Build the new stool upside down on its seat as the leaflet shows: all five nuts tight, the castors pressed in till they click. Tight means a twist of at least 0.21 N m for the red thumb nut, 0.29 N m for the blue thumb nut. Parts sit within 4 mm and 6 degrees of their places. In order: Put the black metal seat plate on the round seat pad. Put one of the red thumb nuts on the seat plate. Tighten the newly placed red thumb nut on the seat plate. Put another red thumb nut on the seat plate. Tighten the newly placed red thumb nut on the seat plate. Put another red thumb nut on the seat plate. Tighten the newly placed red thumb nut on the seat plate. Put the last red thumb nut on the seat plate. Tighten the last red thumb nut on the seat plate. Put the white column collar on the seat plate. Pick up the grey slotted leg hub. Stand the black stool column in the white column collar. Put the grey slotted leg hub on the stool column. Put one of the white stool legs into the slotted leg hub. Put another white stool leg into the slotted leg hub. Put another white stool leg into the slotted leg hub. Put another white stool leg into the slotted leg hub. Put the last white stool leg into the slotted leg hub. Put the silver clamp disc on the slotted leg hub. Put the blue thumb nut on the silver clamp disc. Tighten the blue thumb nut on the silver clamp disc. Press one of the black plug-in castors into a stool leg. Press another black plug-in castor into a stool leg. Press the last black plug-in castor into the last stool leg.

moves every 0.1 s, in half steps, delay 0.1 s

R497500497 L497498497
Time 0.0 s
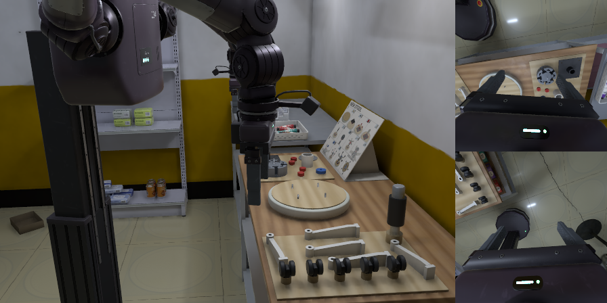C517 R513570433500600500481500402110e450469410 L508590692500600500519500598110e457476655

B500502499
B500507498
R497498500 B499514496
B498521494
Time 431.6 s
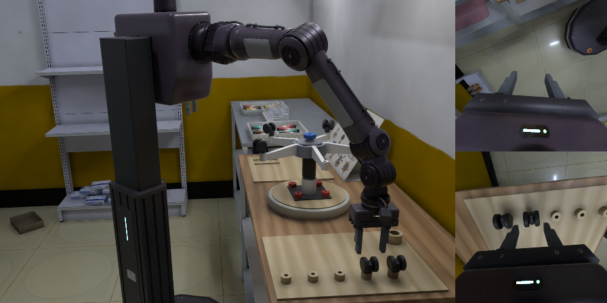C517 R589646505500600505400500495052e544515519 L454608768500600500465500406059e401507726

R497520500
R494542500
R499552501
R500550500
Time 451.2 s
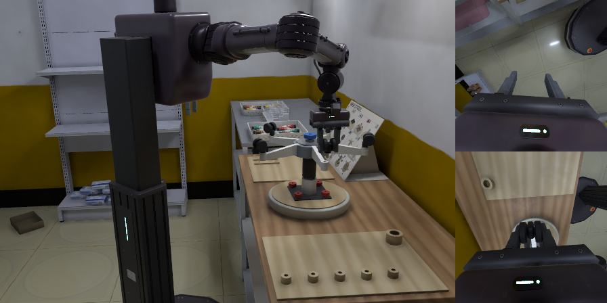C517 R576600578500600500400500493037e541509517 L454609768500600500465500406059e400508726

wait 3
R499500499
R499500499
hold
hold
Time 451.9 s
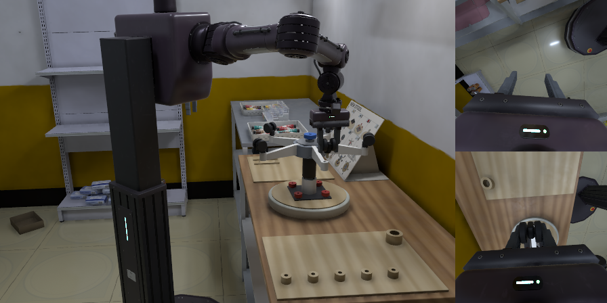C517 R576601578500600500400500493037e541509517 L454609768500600500465500406059e400508726

R497506514499498499500
R493512527
R494516523
R496516513
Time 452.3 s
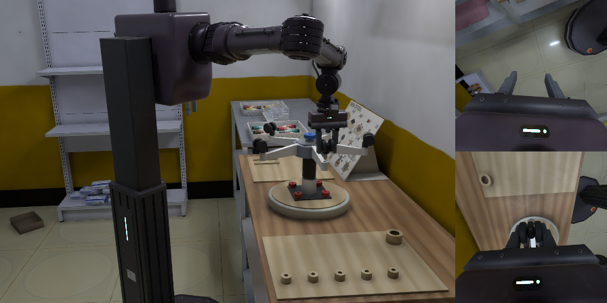C517 R575603582500600500400500492037e544510519 L454609768500600500465500406059e400508726

R496510504500500500500
hold
hold
R499498499
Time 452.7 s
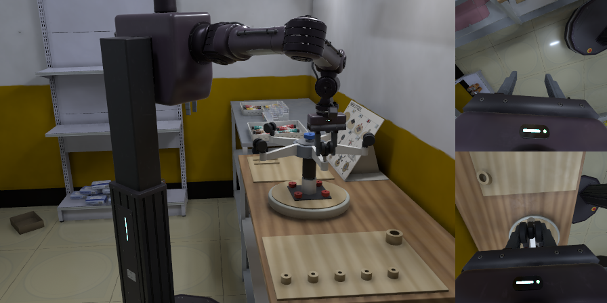C517 R575605583500600499400500492037e546511520 L454609768500600500465500406059e400508726

hold
R499502499
R499506499
R499508499
R499508499
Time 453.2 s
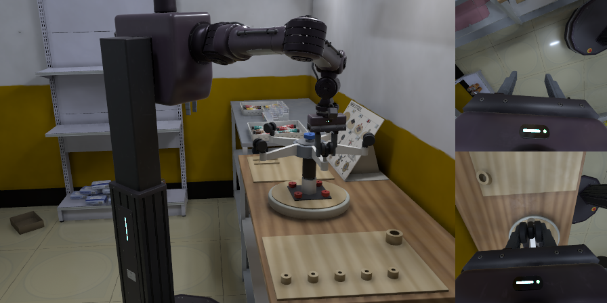C517 R575605583500600499400500492037e546511521 L454609768500600500465500406059e400508726

R497508500500500500500
R497508500
R499510499
R499510499
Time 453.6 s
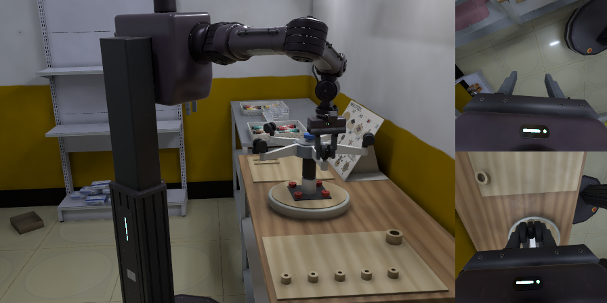C517 R575608583500600499400500492037e547512521 L454609768500600500465500406059e400508726

R499508499
R499508499
hold
R497502500
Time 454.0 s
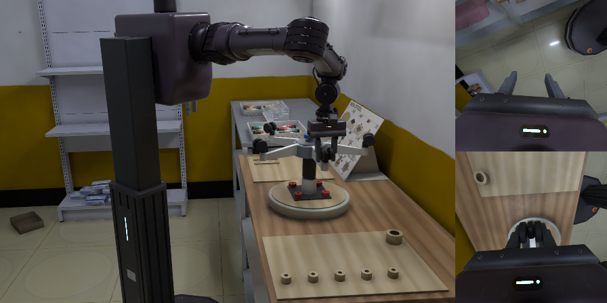C517 R575610583500600499400500492037e547512522 L454609768500600500465500406059e400508726

hold
hold
R497504500501500501500
R499508499504500501500
R497510497
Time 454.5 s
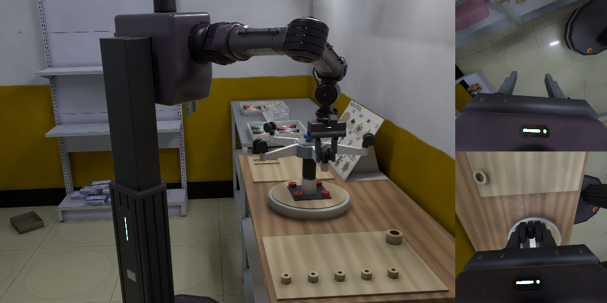C517 R575610583500600500400500492037e547512521 L454609768500600500465500406059e400508726

R497512497503500500500
R497514500503500500500
R497514500503500500500
R499518501503500500500
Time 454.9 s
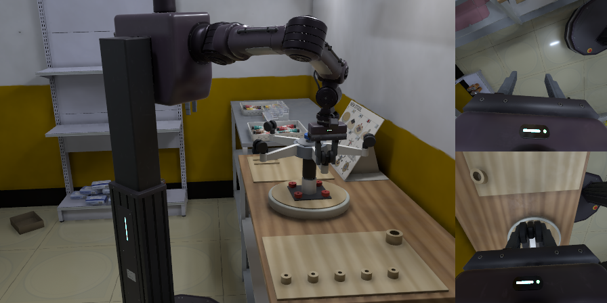C517 R575612582499600503400500493037e546511521 L453608768500600500465500406059e400508726

R499520501
R497522500
R497526500501500501500
R501500501500500500500
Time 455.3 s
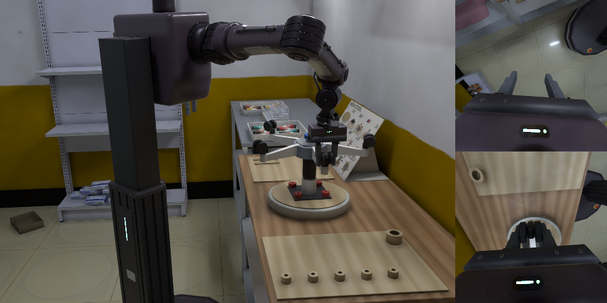C517 R575613582500600505400500493037e545511520 L453609768500600500465500406059e400508726

R500498503
hold
hold
hold
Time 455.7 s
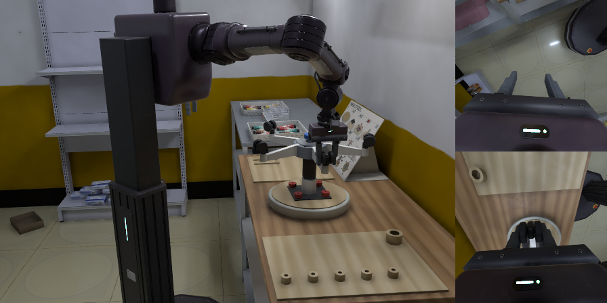C517 R576612582499600505400499492037e545510520 L454609768500600500465500406059e400508726

hold
R497498506499500499500
R496490507496498499500
R497486508493498499500
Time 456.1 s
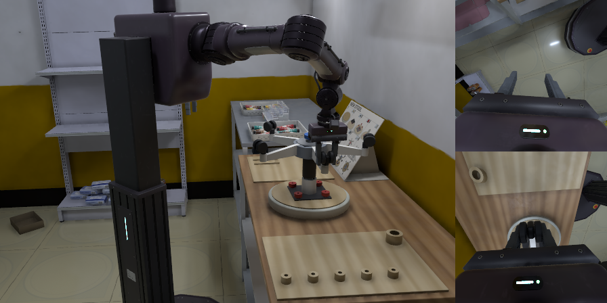C517 R575612582499600504400500492037e545511520 L454609768500600500465500406059e400508726

R499486507494498500500
R497490503
hold
hold
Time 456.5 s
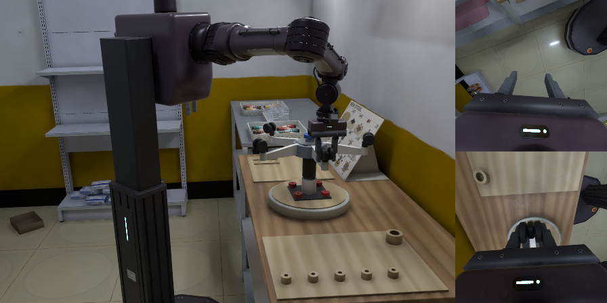C517 R575610583500600499400500492037e547512522 L454609768500600500465500406059e400508726

R496496501501498499515
hold
hold
hold
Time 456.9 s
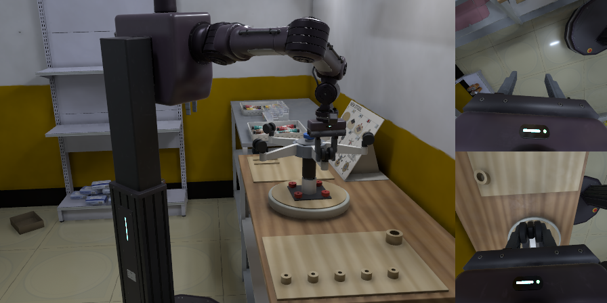C517 R575609583500600499400500492037e547512522 L454608768500600500465500406059e400508726

R499498499501500501500
hold
hold
R499500499
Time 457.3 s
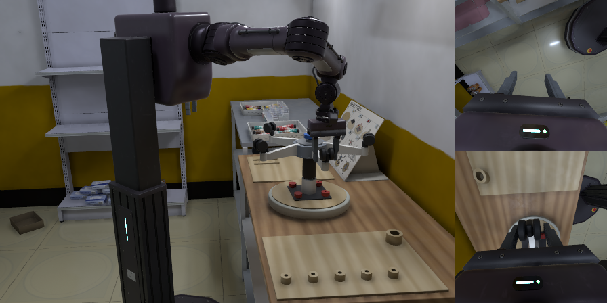C517 R575609584500600499400500491052e547512522 L454609768500600500465500406059e400508726

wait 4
R497500497
hold
hold
hold
R499472499
